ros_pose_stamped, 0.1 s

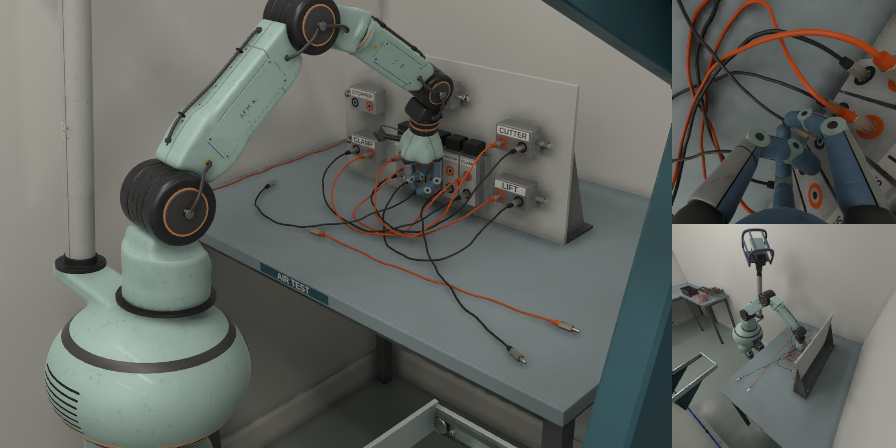R 576 26 67, 7 22 -97, 100 -1 7, 16, tips 0 28 101, 9 4 144, -9 5 144. Base. Camera -644 -1115 778, 59 68 -43, 74 -67 -4
pose: {position: {x: 0.5763, y: 0.0256, z: 0.0667}, orientation: {x: -0.705, y: -0.700, z: -0.103, w: 0.051}}
gripper: {position: 0.0163}
thumb: {thumb_x: 0.0000, thumb_y: 0.0281, thumb_z: 0.1007}
index: {index_x: 0.0093, index_y: 0.0041, index_z: 0.1439}
middle: {middle_x: -0.0091, middle_y: 0.0045, middle_z: 0.1437}
base: {forward: 0.0000, left: 0.0000, turn_left: 0.000}

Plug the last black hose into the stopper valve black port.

pose: {position: {x: 0.5823, y: 0.0258, z: 0.0667}, orientation: {x: -0.705, y: -0.700, z: -0.103, w: 0.051}}
gripper: {position: 0.0011}
thumb: {thumb_x: 0.0000, thumb_y: 0.0279, thumb_z: 0.1019}
index: {index_x: 0.0049, index_y: 0.0044, index_z: 0.1419}
middle: {middle_x: -0.0050, middle_y: 0.0043, middle_z: 0.1419}
